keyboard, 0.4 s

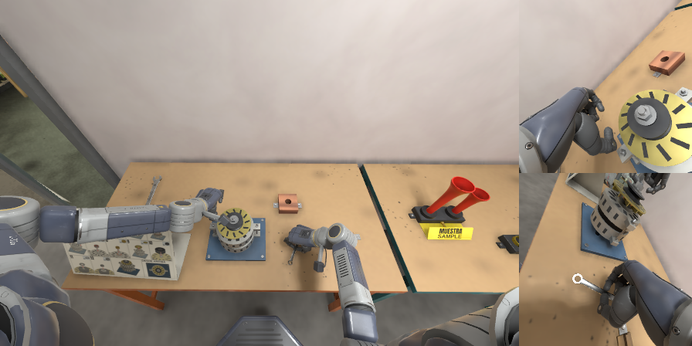R 140 810 296, -1 100 0, -87 -1 49, 0, tips 18 35 107, 19 55 107, 6 45 64, -10 42 57, -22 42 52. L -152 671 391, 3 99 13, -25 14 -96, 20, tips 17 -22 107, 17 -71 108, 6 -43 74, -10 -40 66, -22 -39 59. Base. Head 0 50. Camera 837, 0 77 64, 100 0 0

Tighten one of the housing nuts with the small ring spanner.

R> a2 r27 w3 q5 l1 thumb 0 1 0 ring -1 1 -3
